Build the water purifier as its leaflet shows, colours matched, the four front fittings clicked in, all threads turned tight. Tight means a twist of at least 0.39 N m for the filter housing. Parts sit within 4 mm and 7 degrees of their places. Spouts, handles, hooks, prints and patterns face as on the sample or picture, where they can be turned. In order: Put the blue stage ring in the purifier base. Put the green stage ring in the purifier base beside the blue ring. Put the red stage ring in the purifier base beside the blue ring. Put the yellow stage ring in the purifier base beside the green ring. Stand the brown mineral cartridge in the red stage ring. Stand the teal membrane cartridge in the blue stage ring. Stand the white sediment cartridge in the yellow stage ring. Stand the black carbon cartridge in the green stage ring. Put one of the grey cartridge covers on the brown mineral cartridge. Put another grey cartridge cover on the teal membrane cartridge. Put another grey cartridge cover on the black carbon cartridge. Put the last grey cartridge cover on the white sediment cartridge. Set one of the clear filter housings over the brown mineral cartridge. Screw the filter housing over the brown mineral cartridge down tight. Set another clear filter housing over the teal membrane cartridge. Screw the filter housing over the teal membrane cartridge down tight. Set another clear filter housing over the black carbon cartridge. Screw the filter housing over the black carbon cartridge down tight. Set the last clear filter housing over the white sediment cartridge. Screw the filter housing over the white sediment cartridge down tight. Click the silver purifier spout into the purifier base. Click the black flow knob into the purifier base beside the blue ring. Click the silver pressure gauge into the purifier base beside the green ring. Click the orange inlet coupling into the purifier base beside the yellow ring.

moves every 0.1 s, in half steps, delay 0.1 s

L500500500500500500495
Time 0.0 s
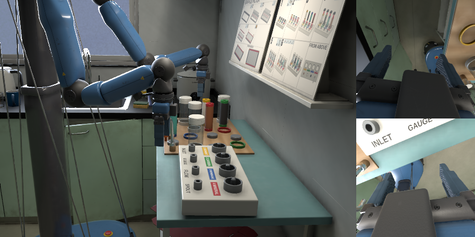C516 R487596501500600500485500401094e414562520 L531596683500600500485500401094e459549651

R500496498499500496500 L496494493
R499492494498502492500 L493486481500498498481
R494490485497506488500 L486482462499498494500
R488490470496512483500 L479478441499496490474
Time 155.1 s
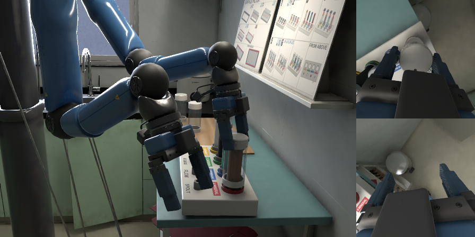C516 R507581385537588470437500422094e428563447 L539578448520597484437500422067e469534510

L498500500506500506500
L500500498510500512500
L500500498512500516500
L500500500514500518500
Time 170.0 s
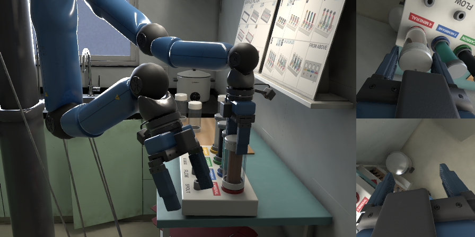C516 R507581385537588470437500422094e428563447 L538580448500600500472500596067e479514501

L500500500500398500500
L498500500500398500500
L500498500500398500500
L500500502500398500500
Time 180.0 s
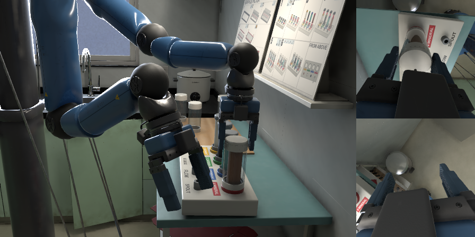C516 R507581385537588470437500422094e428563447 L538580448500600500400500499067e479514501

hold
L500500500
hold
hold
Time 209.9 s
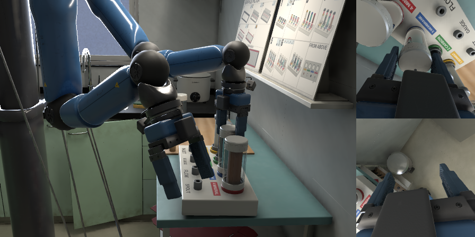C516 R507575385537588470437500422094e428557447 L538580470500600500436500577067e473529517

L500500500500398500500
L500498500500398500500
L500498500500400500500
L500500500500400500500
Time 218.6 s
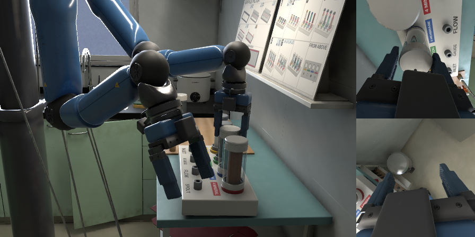C516 R507575385537588470437500422094e428557447 L538581470500600500407500535067e473529517

L498496500500424500500
L500496500500440500500
L500498500500458500500
L500500502500478500500
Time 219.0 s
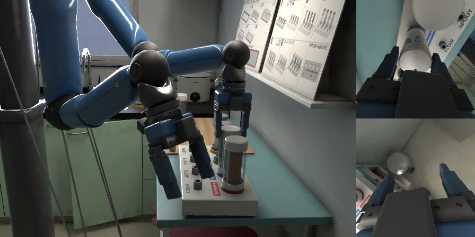C516 R507575385537588470437500422094e428557447 L538580470500600500402500482067e473529517

hold
hold
L500496500
L500482500
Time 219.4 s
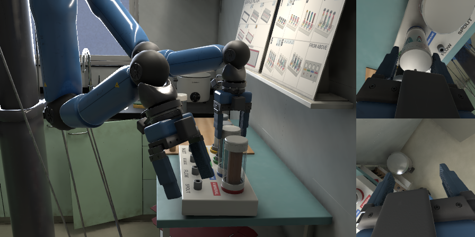C516 R507575385537588470437500422094e428557447 L538580470500600500404500473067e473529517

L500466500
L500456498500500498500
L500448502496498496500
L503446526492494492500
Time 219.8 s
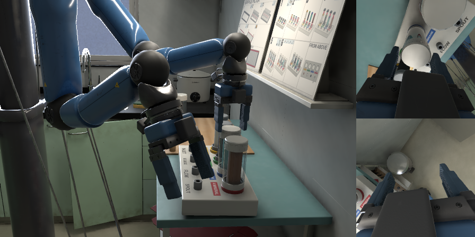C516 R507575385537588470437500422094e428557447 L538574470501600499404501473067e474528517

L507452554488490488500
L512476582488486488500
L515500602488484490500
L513512608490482494500
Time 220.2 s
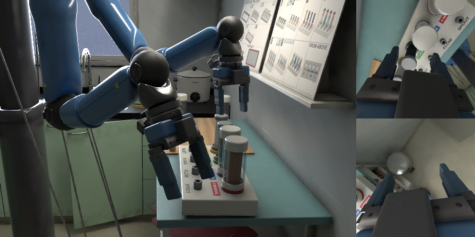C516 R507575385537588470437500422094e428557447 L540564481509599492406506465067e471535524

L513512606492482496500
L513512606494484496500
L511512606496484498500
L511512608496484500500
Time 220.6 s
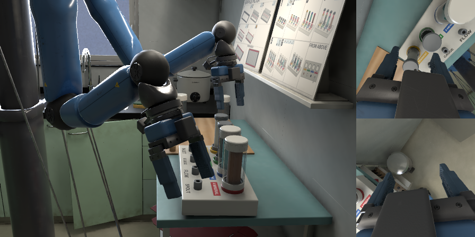C516 R507575385537588470437500422094e428557447 L543567504515598486412506453067e466543538

L511510606496484500500
L511512606496482502500
L511512608494482502500
L511512608494484500500
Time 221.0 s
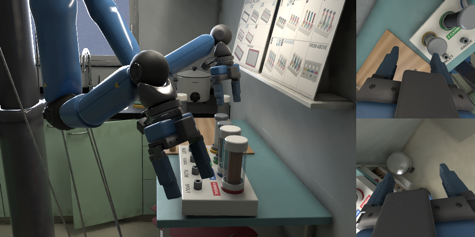C516 R507575385537588470437500422094e428557447 L545569528516597484419504442067e464545549

L513510606494484500500
L513510606496482498500
L513510606496482494500
L513512608494482492500
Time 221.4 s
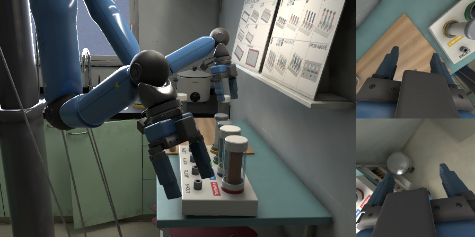C516 R507575385537588470437500422094e428557447 L548572552518597482427501432067e463546558

L515510608494484492500
L513510608496484494500
L513510608496482494500
L513510606496482492500
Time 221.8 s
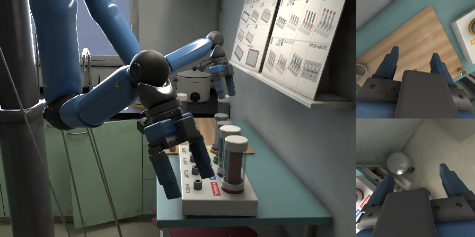C516 R507575385537588470437500422094e428557447 L551574576526594480436501423067e463545568

L515508606496482492500
L513510608496482492500
L513510608498484492500
L513510608498482492500
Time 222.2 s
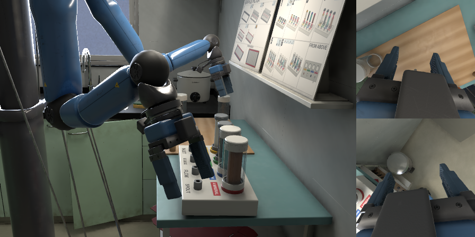C516 R507575385537588470437500422094e428557447 L554577600534592480448501415067e464542578

L515508608498482490500
L513510606498484492500
L513510600498484492500
L510508584498486492500
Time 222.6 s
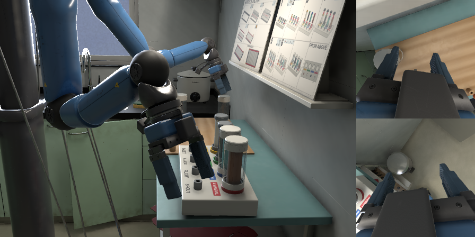C516 R507575385537588470437500422094e428557447 L557579624542589483459501409067e467536589

L508506564498490496500
L503512536498494498500
L500516514500496500500
L500512502500498502500
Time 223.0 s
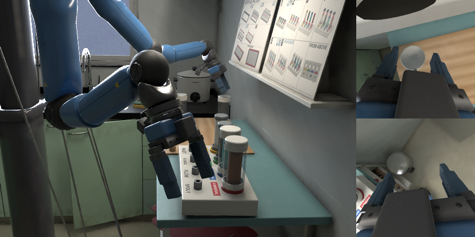C516 R507575385537588470437500422094e428557447 L559582639546587484466500406067e470530597

hold
hold
hold
L496512500
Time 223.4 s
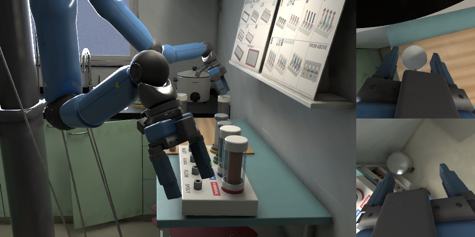C516 R507575385537588470437500422094e428557447 L559583639546588484467500406067e470529597

L494524500
L496532502
L500534500
L500532500
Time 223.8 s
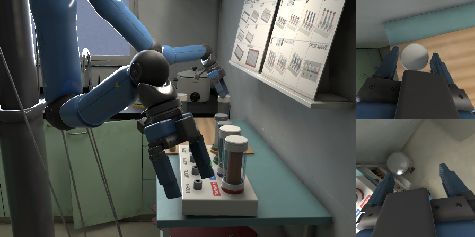C516 R507575385537588470437500422094e428557447 L558588639545588484467500406067e470529597

L500526500
L500514500
L500504500
hold
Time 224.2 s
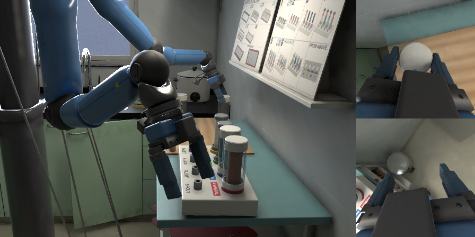C516 R507575385537588470437500422094e428557447 L558594639546588484467500406067e471529598

L500498500500498500487
hold
hold
hold
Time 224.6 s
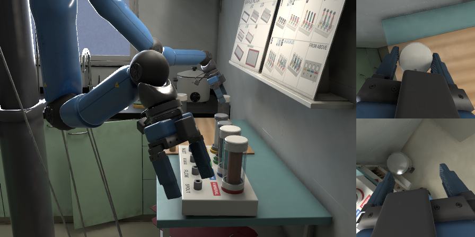C516 R507575385537588470437500422094e428557447 L558594639546588485468500405067e471529598

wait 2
L498500500500500500493
L498500500500500500504
hold
L500500500
hold
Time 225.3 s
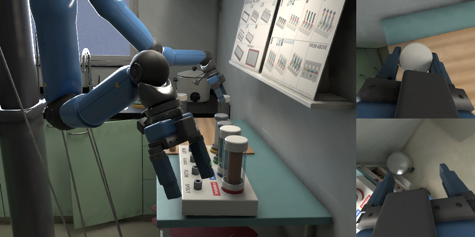C516 R507575385537588470437500422094e428557447 L558593639546587485468500405060e470529598

hold
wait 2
L500484500
L500466498
L500442494502502498500
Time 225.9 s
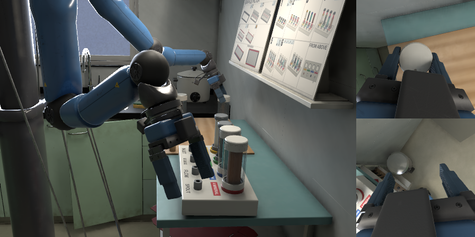C516 R507575385537588470437500422094e428557447 L558592639546588485468500405060e470529598

L498426484502502496500
L493420460500502498500
L490424436500504500500
L490440416500504500500
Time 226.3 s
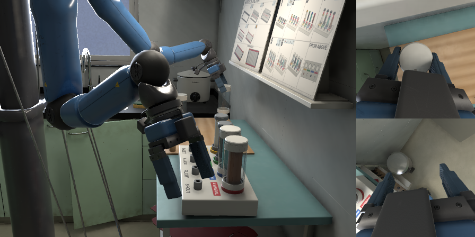C516 R507575385537588470437500422094e428557447 L557578635547587485467501406060e468533594

L489456402498504500500
L487466396498504500500
L485470396500504500500
L485474396500504500500
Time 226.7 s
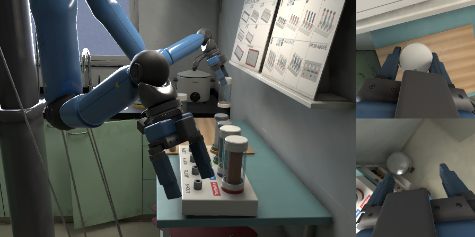C516 R507575385537588470437500422094e428557447 L555567615546587484465502406060e463541583

L487474394498504500500
L487472396498504500500
L487472396498504500500
L487474396498504500500
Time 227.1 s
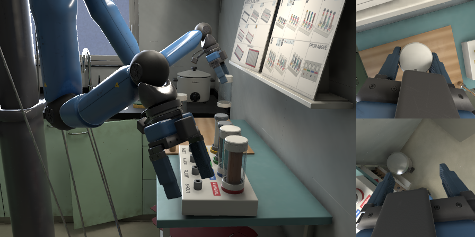C516 R507575385537588470437500422094e428557447 L552561592546587483462502407060e460546573

L487472396498504500500
L485472396500504500500
L485472396500504498500
L485472398498504500500
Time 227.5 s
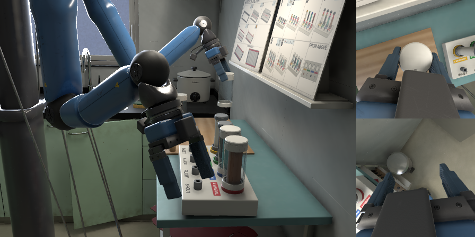C516 R507575385537588470437500422094e428557447 L549555569546587482460501408060e458548565

L487472398498504500500
L487472398498504500500
L487472398498504500500
L487470398498504496500
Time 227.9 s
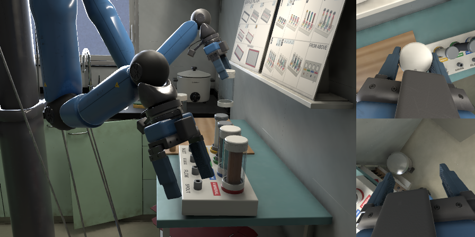C516 R507575385537588470437500422094e428557447 L546549546545587480458501409060e458549556

L487470398498504494500
L485470396498504496500
L485472396498504498500
L487472398498504496500
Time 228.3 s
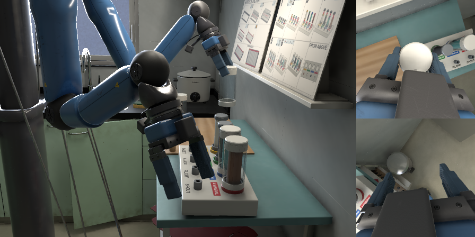C516 R507575385537588470437500422094e428557447 L543542523547585478455501410060e459548548

L487474398496504496500
L485490402498504500500
L486508412500504506500
L488526438502502506500
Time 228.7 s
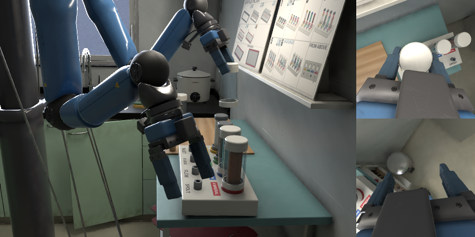C516 R507575385537588470437500422094e428557447 L540538501548584475453501412060e460545538

L493538468502502506500
L496536490502502506500
L498524500
L500510502500500502500
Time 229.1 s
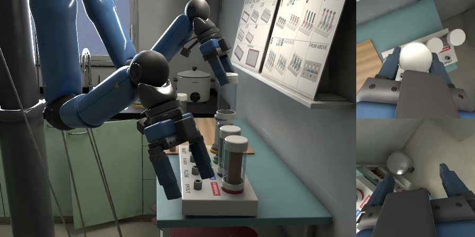C516 R507575385537588470437500422094e428557447 L538545491543587476452500412060e459545534

hold
hold
L498500500
hold
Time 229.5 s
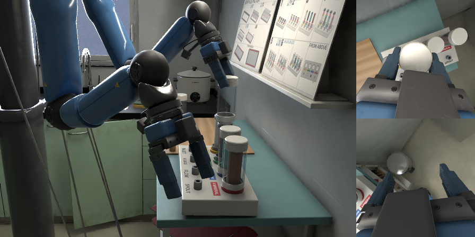C516 R507575385537588470437500422094e428557447 L538546492542587476452500412060e459546535

L500508502
L502518502
L502524500
L500526500
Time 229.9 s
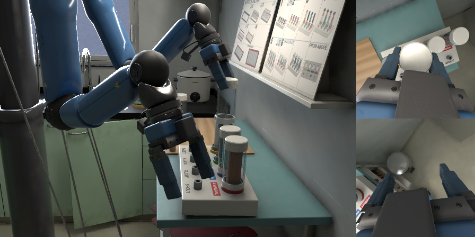C516 R507575385537588470437500422094e428557447 L538549492542588476452500412060e458546535

L500538500
L498552500
L498558500500500500500
L498560500
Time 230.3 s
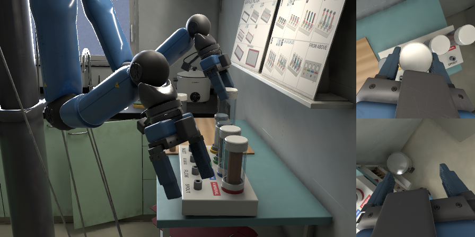C516 R507575385537588470437500422094e428557447 L539557492542588476452500412060e454548537

L500560500
L500558500
L498548500
L498532500
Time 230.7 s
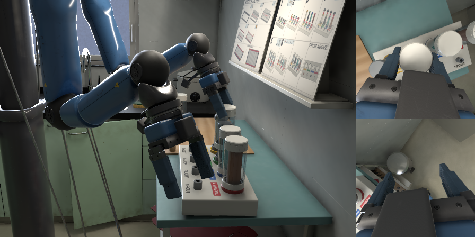C516 R507575385537588470437500422094e428557447 L539571492542588477452500412060e449551540

L498514500
hold
L500500502
hold
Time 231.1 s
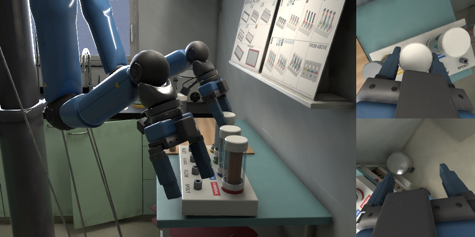C516 R507575385537588470437500422094e428557447 L538576492542588476452500412060e447552541

hold
L498500500
L498502500
L500504500
L500506500
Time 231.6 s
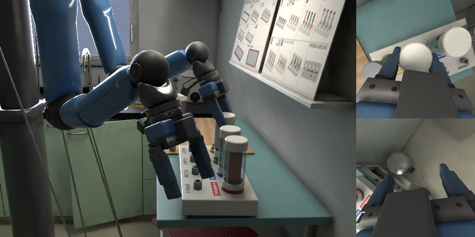C516 R507575385537588470437500422094e428557447 L538576492542588476452500412060e447552541

L498508500
L498508500
L500508500
L498498500
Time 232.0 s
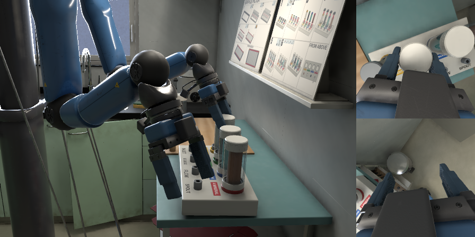C516 R507575385537588470437500422094e428557447 L538578492542588477452500412060e447552541

hold
hold
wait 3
L498500502500500500510
L498500502500500500507
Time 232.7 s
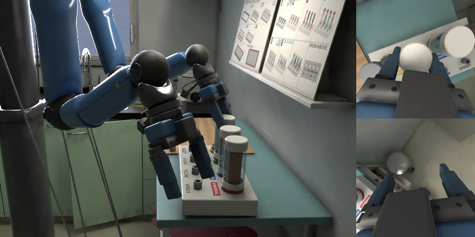C516 R507575385537588470437500422094e428557447 L538578492542588477452500412060e447552541

hold
L500498500
hold
L500500500502500506500
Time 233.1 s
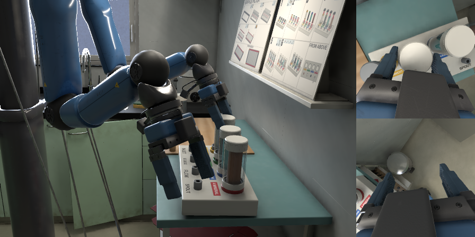C516 R507575385537588470437500422094e428557447 L538578492542588477452500412067e446552541

L500502500506500510500
L500502500510500518500
L498502502515500526500
L496500502517500530500
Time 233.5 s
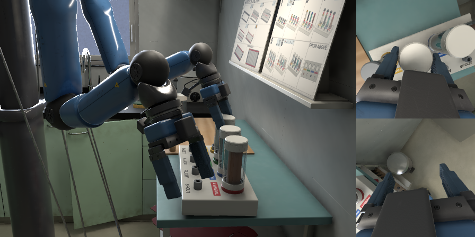C516 R507575385537588470437500422094e428557447 L538578492535592481452500412067e451550539

L496502502517500532500
L496502502517500532500
L496500502517500528500
L496498500513500522500
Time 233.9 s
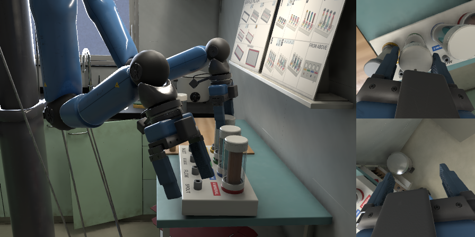C516 R507575385537588470437500422094e428557447 L538579492513599493452500412067e462543533

L498498500508498516500
L498498502504484508500
L498500502502464502500
L500500500500438500500
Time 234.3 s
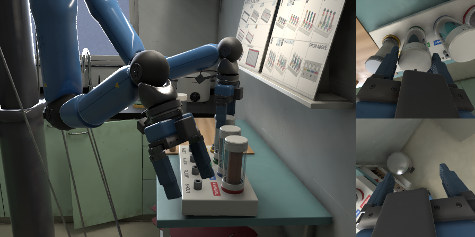C516 R507575385537588470437500422094e428557447 L537579492500600500456500410067e468538529

L500498500498416500500
L500498500500406500500
L500500500500406500500
L500500500500406500500
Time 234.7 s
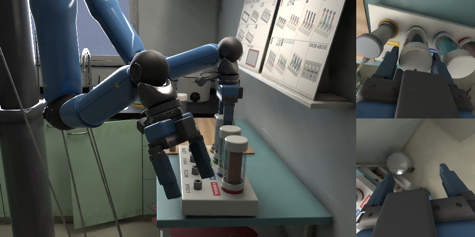C516 R507575385537588470437500422094e428557447 L537579493500600500514500401067e469538529

L500500500500404500500
L500498500500404500500
L500498500500404500500
L500500500500404498500
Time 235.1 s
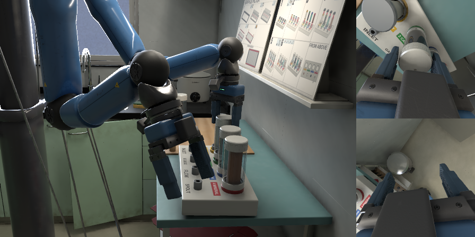C516 R507575385537588470437500422094e428557447 L537579492500600500576500435067e469538529

L500500500500404498500
L500500500500406500500
L500498500500404500500
L500498500500404500500
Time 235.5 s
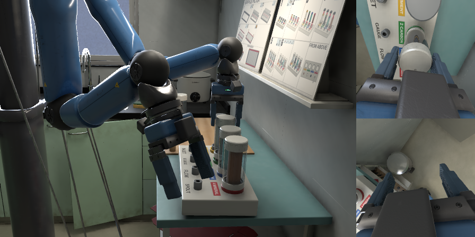C516 R507575385537588470437500422094e428557447 L537579492500600500600500503067e469538529

L498500500500406500483
L498500500500422500500
L500500500500442500500
L500500500500466500500
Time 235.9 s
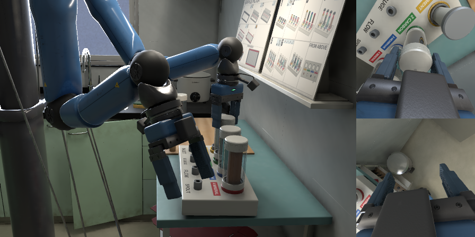C516 R507575385537588470437500422094e428557447 L537579492500600500576500565060e469538529

L498500500500486500500
hold
hold
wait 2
L498500500500514500500
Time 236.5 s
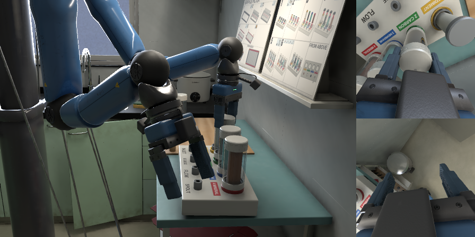C516 R507575385537588470437500422094e428557447 L537579492500600500567500574059e469538529

L498500500500540500500
L498500500500570500500
L498500500500592500500
L498500500500602500500
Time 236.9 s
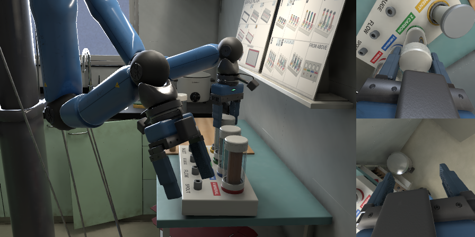C516 R507575385537588470437500422094e428557447 L537579492500600500586500551059e468538529

L498500500500602500500
L498500500500602500500
L498500500500602500500
L498500500500602500500
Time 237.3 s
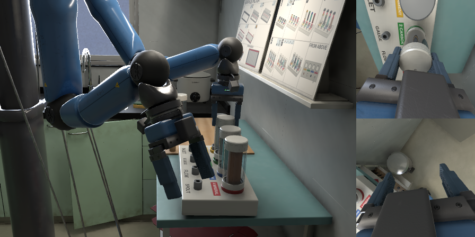C516 R507575385537588470437500422094e428557447 L537579492500600500597500476059e468538529

L498500500500602500500
L498500500500602500500
L498500500500602500500
L498500500500602500500
